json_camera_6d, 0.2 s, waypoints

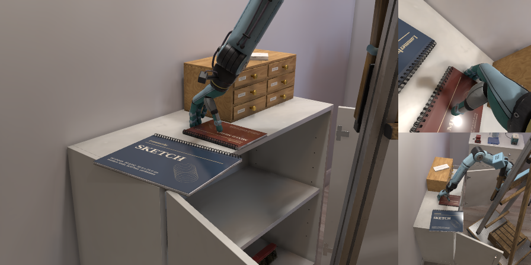R 21 -21 1356, 9 96 27, -72 -13 68, 93, tips 15 -7 124, 20 100 125, 4 101 125, -13 101 122, -28 100 105. Camera 1270, 0 -94 -35
{"arm": {"position": [0.021, -0.021, 1.356], "rotation": [-0.684, 0.256, -0.684, -0.725, -0.126, 0.678], "gripper": 0.093, "thumb": [0.015, -0.007, 0.124], "index": [0.020, 0.100, 0.125], "middle": [0.004, 0.101, 0.125], "ring": [-0.013, 0.101, 0.122], "little": [-0.028, 0.100, 0.105]}}

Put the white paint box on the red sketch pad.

{"arm": {"position": [0.047, -0.013, 1.335], "rotation": [-0.689, 0.258, -0.677, -0.718, -0.122, 0.685], "gripper": 0.092, "thumb": [0.015, -0.007, 0.124], "index": [0.021, 0.100, 0.125], "middle": [0.004, 0.100, 0.125], "ring": [-0.012, 0.101, 0.122], "little": [-0.028, 0.101, 0.104]}}
